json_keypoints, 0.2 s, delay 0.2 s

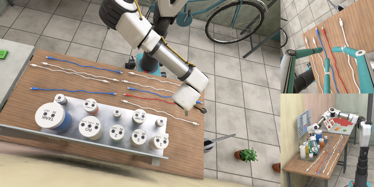R 602 22 178, -16 46 -87, 28 -83 -49, 30, tips 0 -21 199, 18 11 200, -18 11 200. Base. Camera 808 -358 909, -36 17 -92, 13 98 13
{"arm": {"points": [621.0, -32.9, 282.7, 594.8, 43.0, 190.3, 608.5, 1.9, 165.9], "thumb": [0.0, -21.3, 199.3], "index": [18.4, 10.5, 199.7], "middle": [-18.4, 10.5, 199.7]}, "base": [0.0, 0.0, 0.000]}

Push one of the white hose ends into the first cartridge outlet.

{"arm": {"points": [642.7, -30.6, 230.2, 643.4, 63.4, 151.6, 643.1, 24.1, 120.5], "thumb": [0.0, -20.9, 199.3], "index": [18.4, 10.9, 199.2], "middle": [-18.4, 10.9, 199.2]}, "base": [0.0, 0.2, 0.000]}
